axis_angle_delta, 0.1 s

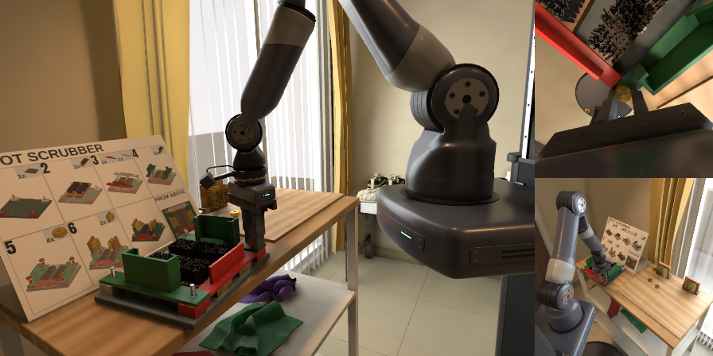R 425 -62 52, -1 0 -100, 52 -85 0, 26. Base. Camera 417 587 314, -4 -98 -20, -100 5 -6

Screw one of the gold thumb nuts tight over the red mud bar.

position: 0.1 0.2 0.0; rotation: 0.00 0.00 -1.00 21.5; gripper: 0.0
base: 0.0 0.0 0.0
